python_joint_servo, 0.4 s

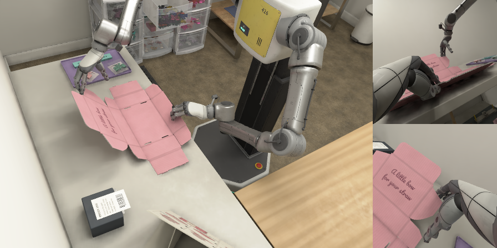R joints 72 51 -82 89 60 -43 59, 775 -168 154, -5 16 -99, 98 20 -2, 104, tips 9 -10 133, 24 118 133, 6 112 136, -11 113 132. L joints 31 43 -91 106 -66 -60 133, 495 29 39, 59 -47 -66, -70 10 -70, 0, tips 17 -41 133, 25 -55 134, 7 -56 134, -11 -56 131. Torso joints 767. Base. Camera 1047 841 1095, -41 -52 -75, -86 50 11
right.servo_j([1.252, 0.884, -1.434, 1.552, 1.041, -0.745, 1.023])
right.gripper.move(0.104)
right.move_thumb(0.009, -0.010, 0.133)
right.move_index(0.024, 0.118, 0.133)
right.move_middle(0.006, 0.112, 0.136)
right.move_ring(-0.011, 0.113, 0.132)
left.servo_j([0.547, 0.749, -1.588, 1.844, -1.157, -1.051, 2.318])
left.gripper.move(0.000)
left.move_thumb(0.017, -0.041, 0.133)
left.move_index(0.025, -0.055, 0.134)
left.move_middle(0.007, -0.056, 0.134)
left.move_ring(-0.011, -0.056, 0.131)
torso.move(0.767)
base.move(0.000, 0.000, 0.000)

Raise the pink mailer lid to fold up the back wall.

right.servo_j([1.185, 1.056, -1.378, 1.881, 0.941, -0.783, 1.179])
right.move_thumb(0.008, -0.010, 0.133)
right.move_index(0.026, 0.106, 0.137)
right.move_middle(0.006, 0.113, 0.136)
right.move_ring(-0.011, 0.113, 0.131)
left.servo_j([0.548, 0.745, -1.586, 1.838, -1.151, -1.049, 2.320])
left.gripper.move(0.001)
left.move_thumb(0.014, -0.071, 0.119)
left.move_index(0.023, -0.046, 0.131)
left.move_middle(0.006, -0.047, 0.130)
left.move_ring(-0.011, -0.051, 0.129)
